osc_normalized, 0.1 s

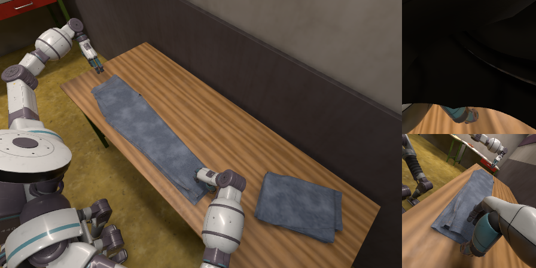R 688 -211 42, 0 2 -100, -23 97 2, 64, tips 21 16 153, 30 100 155, 6 100 154. L 491 829 108, 1 0 -100, -23 97 -1, 68, tips 22 -14 153, 30 -102 155, 6 -103 155. Base. Camera 425 -530 1102, 32 46 -83, 85 -53 3

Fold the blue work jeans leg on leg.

[0.001, -0.003, -0.035, 0.009, 0.006, 0.000, -0.07, 0.000, 0.000, 0.000, 0.000, 0.000, 0.000, 0.000, 0.000, 0.000, 0.000, 0.000, 0.000, 0.000, 0.000, 0.000, -0.15, 0.000, 0.000, 0.000, 0.000, 0.000, 0.000, 0.000, 0.000, 0.000, 0.000, 0.000, 0.000]
